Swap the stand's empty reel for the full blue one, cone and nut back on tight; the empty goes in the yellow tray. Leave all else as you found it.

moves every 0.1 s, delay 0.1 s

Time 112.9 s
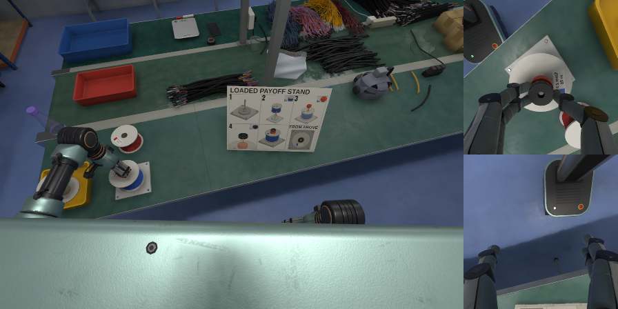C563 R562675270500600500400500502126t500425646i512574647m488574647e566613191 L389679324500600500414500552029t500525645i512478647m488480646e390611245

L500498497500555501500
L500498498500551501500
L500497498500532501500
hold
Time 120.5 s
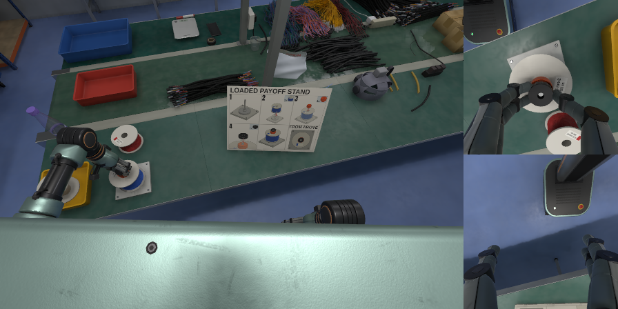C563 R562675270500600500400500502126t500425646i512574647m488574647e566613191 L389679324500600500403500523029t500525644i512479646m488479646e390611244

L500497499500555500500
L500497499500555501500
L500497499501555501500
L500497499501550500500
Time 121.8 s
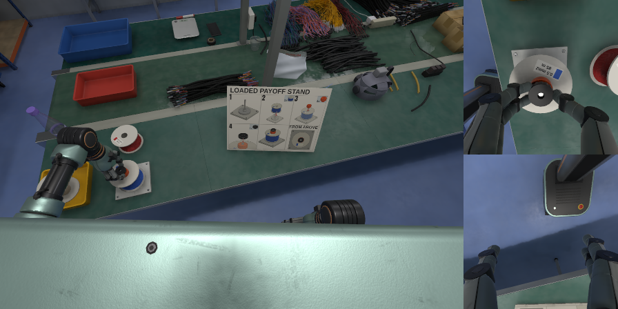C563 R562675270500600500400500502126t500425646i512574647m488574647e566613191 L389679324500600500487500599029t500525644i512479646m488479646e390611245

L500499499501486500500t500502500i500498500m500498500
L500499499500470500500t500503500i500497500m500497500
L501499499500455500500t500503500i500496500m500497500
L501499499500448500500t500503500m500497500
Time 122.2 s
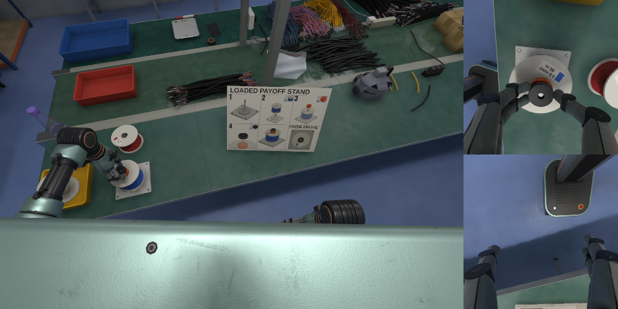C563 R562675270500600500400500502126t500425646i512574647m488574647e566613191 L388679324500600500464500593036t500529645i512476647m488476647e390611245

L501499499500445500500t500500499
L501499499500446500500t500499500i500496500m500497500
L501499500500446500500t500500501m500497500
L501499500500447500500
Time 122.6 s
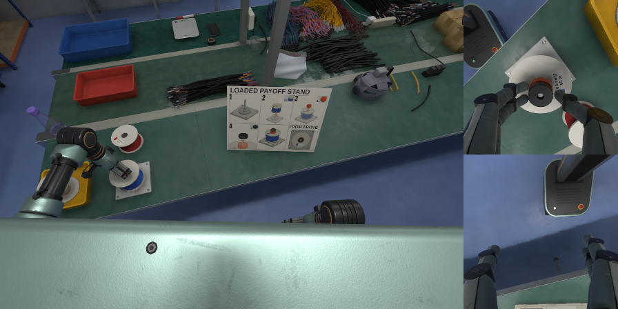C563 R562675270500600500400500502126t500425646i512574647m488574647e566613191 L389679324500600500408500539040t500530644i512473647m488473647e390611245

L501499499500446500500
L501499499500447500500
L500499499500446500500
L500499500500445500500
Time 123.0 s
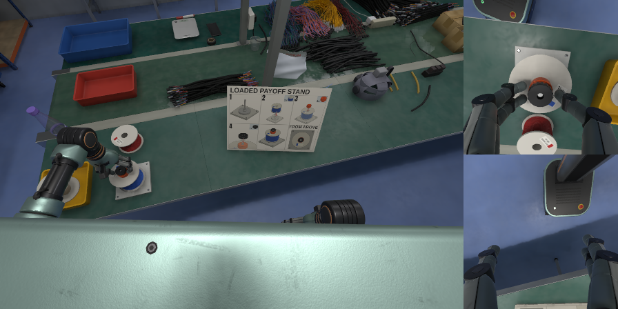C563 R562675270500600500400500502126t500425646i512574647m488574647e566613191 L389679324500600500408500462043t500531646i512470647m488470647e390611245

L500499500500446500500
L501499499500447500500
L501499499500447500500
L501499499500447500500
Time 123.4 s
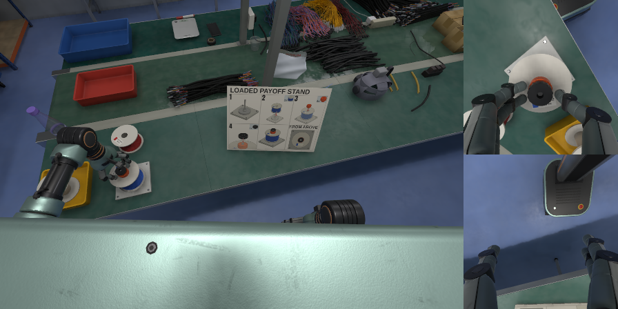C563 R562675270500600500400500502126t500425646i512574647m488574647e566613191 L389679324500600500465500406043t500531646i512470647m488470647e390611245

L500498499500446500500
L500499499500445500500
L501499500500446500500
L501499500500447500500
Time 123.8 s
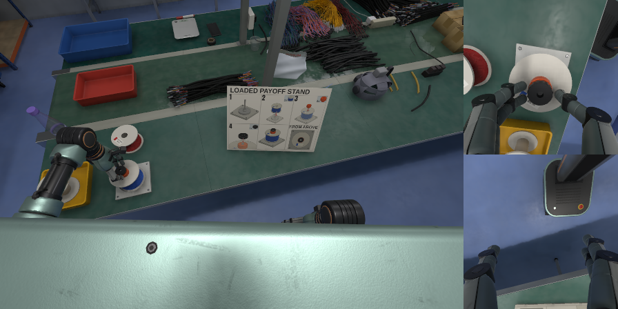C563 R562675270500600500400500502126t500425646i512574647m488574647e566613191 L389679324500600500543500410043t500531646i512470647m488470647e390611245

L500499499500446501500
L500499499500445501500
L501499499500446500500
L501499499501446500500
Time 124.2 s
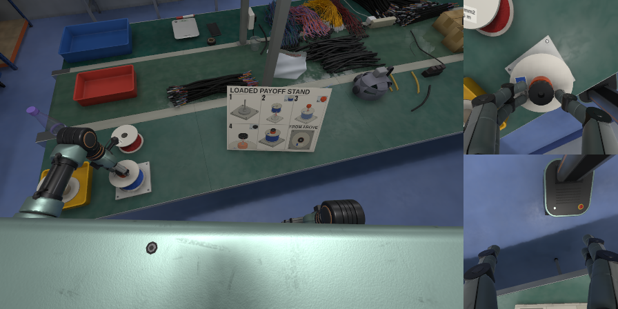C563 R562675270500600500400500502126t500425646i512574647m488574647e566613191 L388679324500600500595500469043t500531646i512470647m488470647e390611245

L501499499500446500500
L501499500500446500500
L501499500500450500500
L500499499500469500500
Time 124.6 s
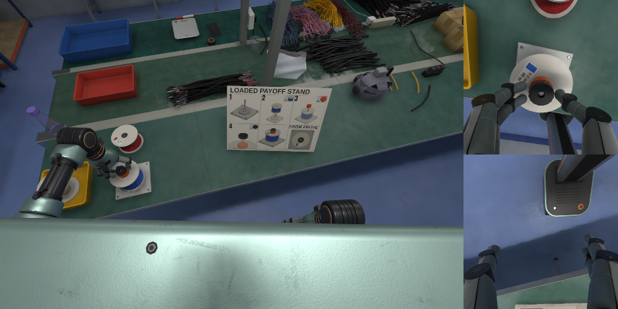C563 R562675270500600500400500502126t500425646i512574647m488574647e566613191 L389679324500600500588500547043t500531646i512470647m488470647e390611245

hold
L501499499500498500500
hold
hold
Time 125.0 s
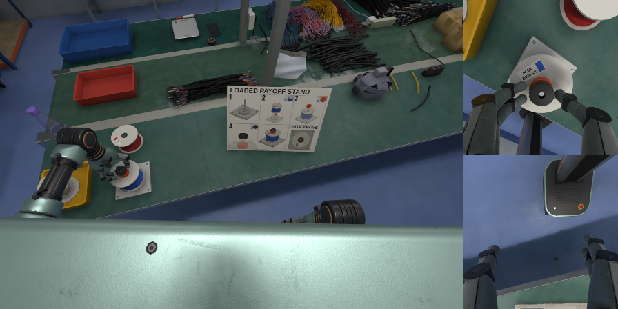C563 R562675270500600500400500502126t500425646i512574647m488574647e566613191 L389679324500600500572500570043t500531646i512470647m488470647e390611245

L500498500500501500500t500495500i500505500m500504500
L500498500500502500500m500505500
Lt500495500i500505500m500505500
L501499499500502501500t500500499i500505500m500505500
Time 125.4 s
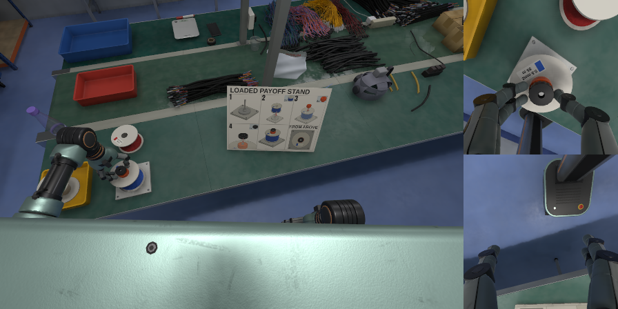C563 R562675270500600500400500502126t500425646i512574647m488574647e566613191 L389679324500600500572500569038t500528646i512473647m488473647e390611245

L500499499500503501500t500501500i500505500m500505500
L500499499500505500500i500505500m500505500
L501499499500511499500i500500499m500505500
L501499500500519500500t500492498i500504499m500504499
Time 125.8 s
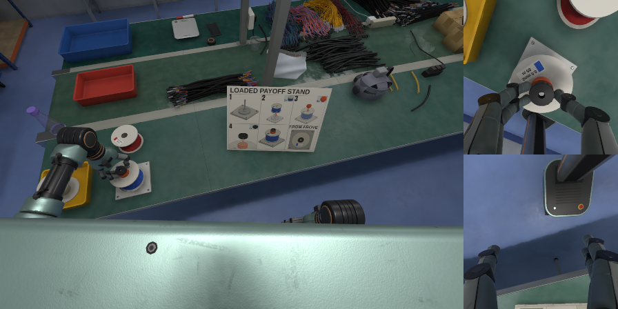C563 R562675270500600500400500502126t500425646i512574647m488574647e566613191 L389679324500600500576500565034t500529646i512477647m488478647e390611245

L501499500501533500500t500480494i500514496m500512496
L501499500501547500500t500472488i500521492m500518492
L500499500500553500500t500478492i500517494m500515494
L500499500500555500500i500517494m500516494
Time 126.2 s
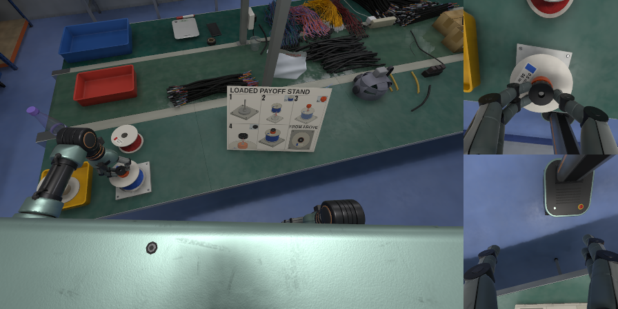C563 R562675270500600500400500502126t500425646i512574647m488574647e566613191 L389679324500600500597500524030t500526645i512478646m488480646e390611245

L501498499500555500500t500477491i500519493m500517493
L501498499500555500500t500474489i500521492m500519492
L501499499500554500500t500473488i500522491m500521492
L501498499500555500500t500472488i500523491
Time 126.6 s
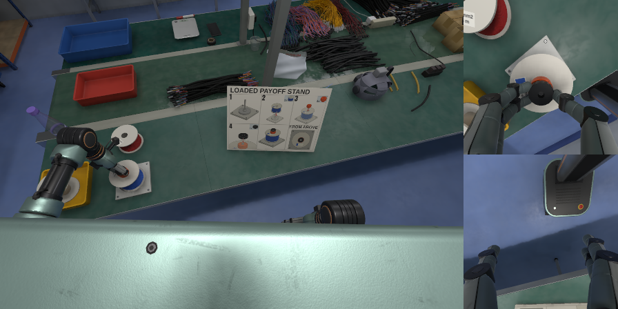C563 R562675270500600500400500502126t500425646i512574647m488574647e566613191 L389679324500600500584500446030t500526645i512478646m488480646e390611245

L501498499500555500500t500471487m500522491
L501498499500554500500i500524491
L501498499500555500500
L501498498500555500500
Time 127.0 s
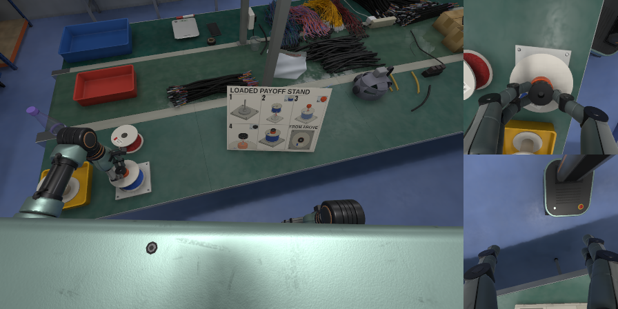C563 R562675270500600500400500502126t500425646i512574647m488574647e566613191 L389679324500600500519500402029t500525645i512478646m488480646e390611245

L501498498500554500500
L501498498500551500500
L501498498500531500500
L501498498499512500500
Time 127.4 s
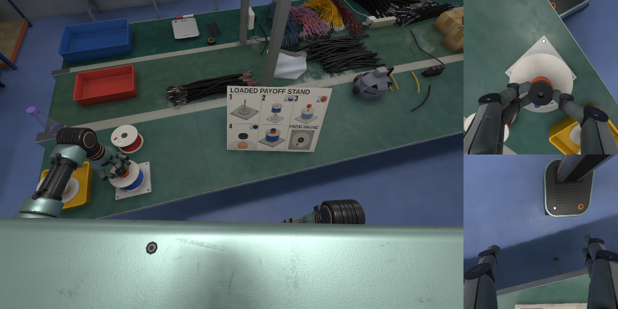C563 R562675270500600500400500502126t500425646i512574647m488574647e566613191 L389679324501600501443501418029t500525645i512478646m488479646e390611245

hold
hold
L501498498500520501500
L501498498500537501500
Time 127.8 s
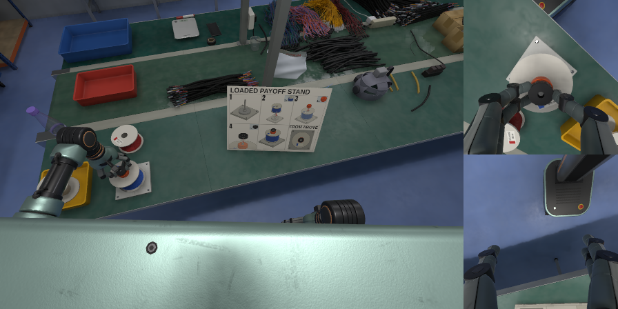C563 R562675270500600500400500502126t500425646i512574647m488574647e566613191 L389679324501600500435500424029t500525645i512478646m488480646e390611245

L501498498500528500500
L500498498500510500500
hold
hold
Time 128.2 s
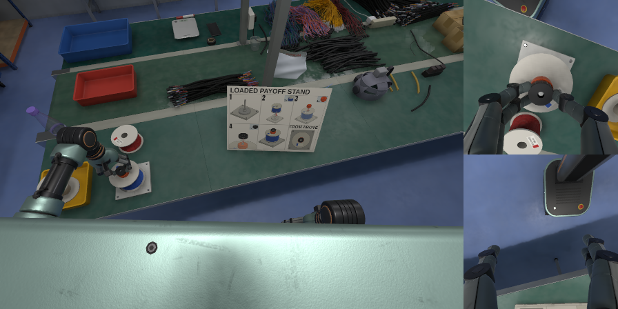C563 R562675270500600500400500502126t500425646i512574647m488574647e566613191 L389679324501600500413501451029t500525645i512478646m488480646e390611245

L501498497500521500500
L501498497500538500500
L500498497500529501500
L500498497500512501500
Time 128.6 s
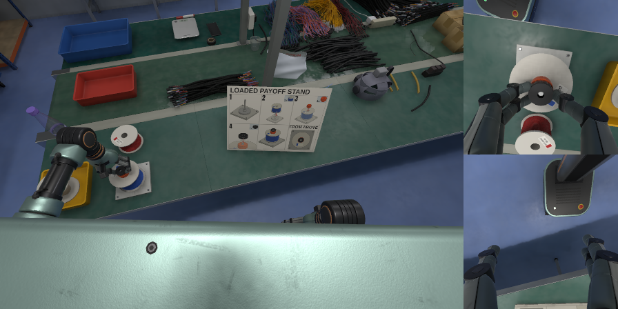C563 R562675270500600500400500502126t500425646i512574647m488574647e566613191 L389679324501600500403501475029t500525645i512478647m488480646e390611245

hold
hold
L500498497500522500500
L500498497500539500500
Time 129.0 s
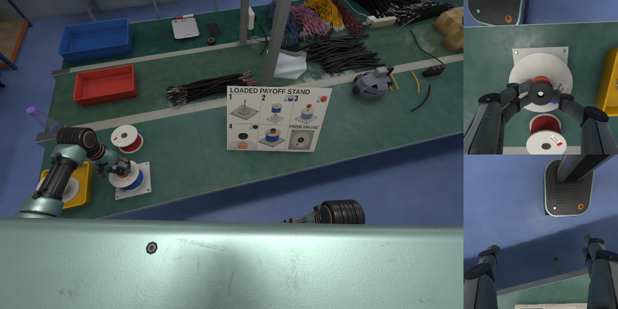C563 R562675270500600500400500502126t500425646i512574647m488574647e566613191 L389679324501600500401501484030t500525645i512478647m488480646e390611245

L500498495499529501500t500473488i500527489
L500498493499513501500i500529488m500517492
hold
Lm500515494
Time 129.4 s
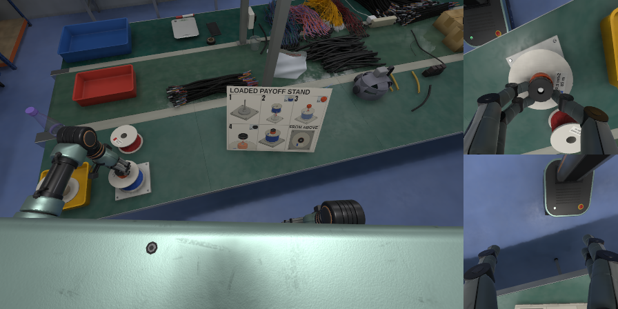C564 R562675270500600500400500502126t500425646i512574647m488574647e565612189 L389679324501600501402501521027t500524644i512476647m488484645e390611244

Lt500479493i500523492m500511496
Lt500493498i500508498m500504499
L499498492499500501500t500501500i500499500m500499500
L499498492499499501500t500502500i500498500m500498499
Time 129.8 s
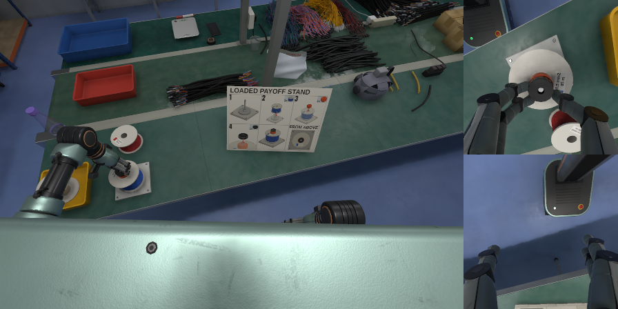C564 R562675270500600500400500502126t500425646i512574647m488574647e566612190 L389679325501600501402500521029t500525645i512475647m488483646e390611244

Lt500503500i500497500m500497499
L499498494499499500500t500503500i500496500m500498499
L499498497t500513500i500489499m500485499
L499494499500501500500t500522500i500482499m500473499
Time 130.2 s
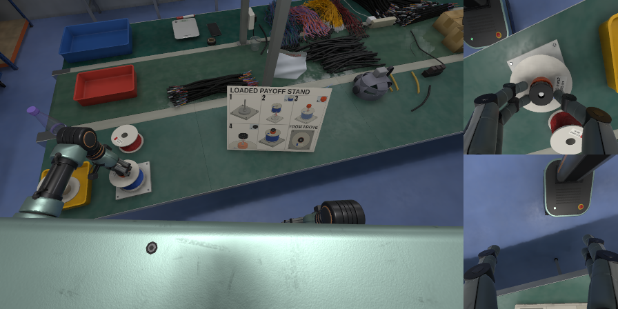C563 R562675270500600500400500502126t500425646i512574647m488574647e565613191 L389678324500600500402500520039t500530645i512471647m488477646e390611245

L500489500500502500500t500522500i500480499m500467498
L500485500500502500500t500512500m500482500
L503484499m500494501
L511484498m500502501
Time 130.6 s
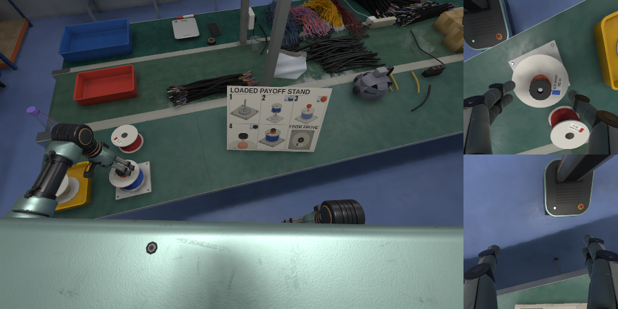C563 R562675270500600500400500502126t500425646i512574647m488574647e566613191 L389674324500600500402500522085t500551645i512451646m488447646e388609245

L521484498
L532486496
L539488496
L535491496
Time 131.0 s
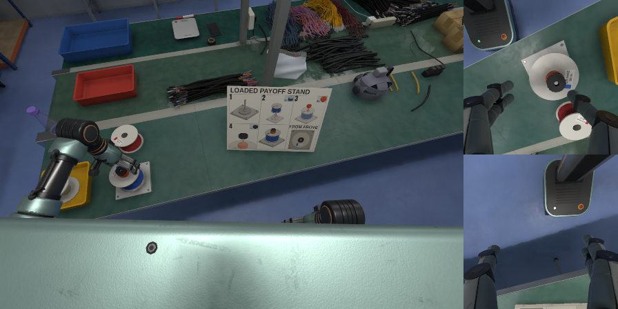C563 R562675270500600500400500502126t500425646i512574647m488574647e566613191 L399668323500600500402500522085t500551645i512450646m488449646e389611244

L530493497
L533493497
L537493496
L534496497
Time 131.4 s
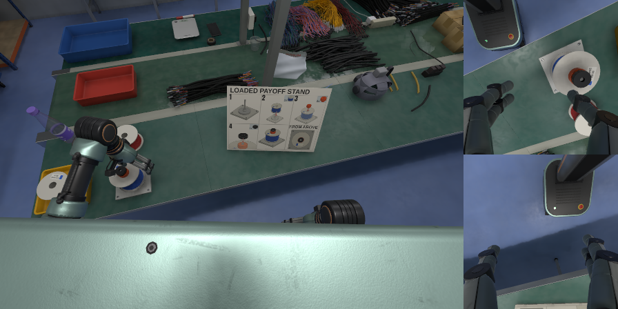C563 R562675270500600500400500502126t500425646i512574647m488574647e566613191 L414665322500600500402500522085t500551645i512450646m488449646e400618244

L525500498
L514502498
L506501498
hold
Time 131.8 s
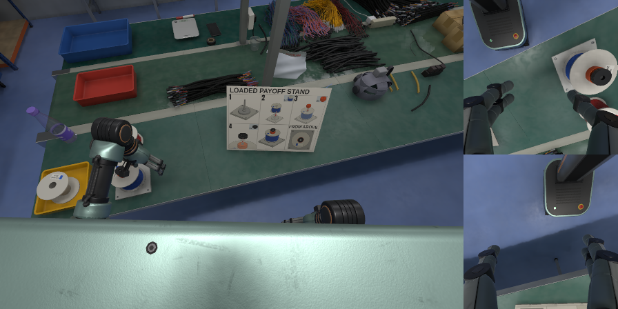C563 R562675270500600500400500502126t500425646i512574647m488574647e565613191 L422665321500600500402500522085t500551645i512450646m488449646e412624244

hold
hold
hold
hold
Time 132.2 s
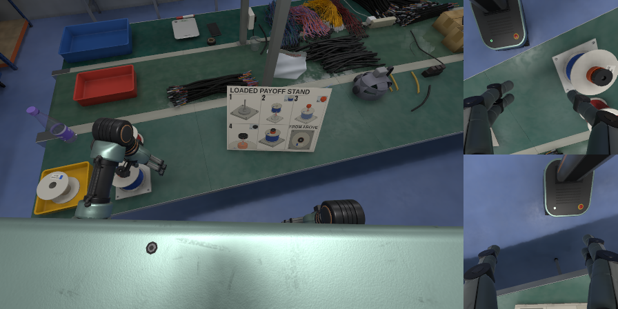C563 R562675270500600500400500502126t500425646i512574647m488574647e565613191 L423665321500600500402500522085t500551645i512450646m488449646e413624244

hold
hold
hold
hold
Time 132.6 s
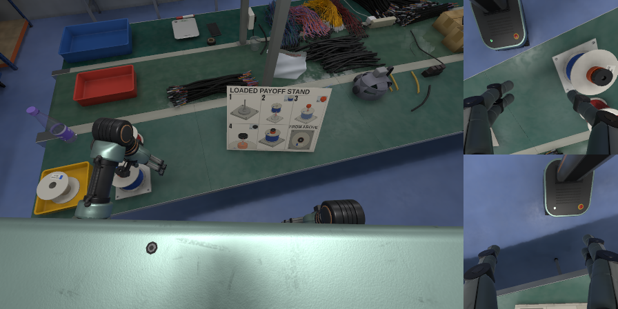C563 R562675270500600500400500502126t500425646i512574647m488574647e565613191 L423665321500600500402500522085t500551645i512450646m488449646e413624244

hold
hold
hold
hold
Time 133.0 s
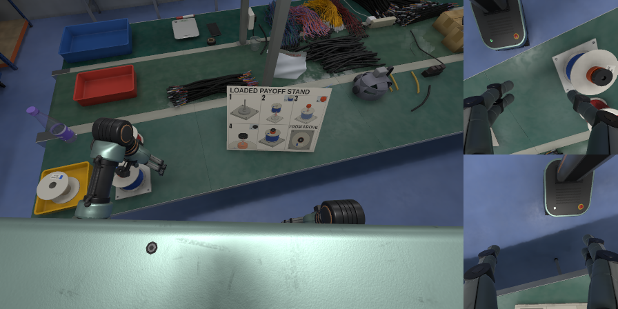C563 R562675270500600500400500502126t500425646i512574647m488574647e565613191 L423665321500600500402500522085t500551645i512450646m488449646e413624244

done
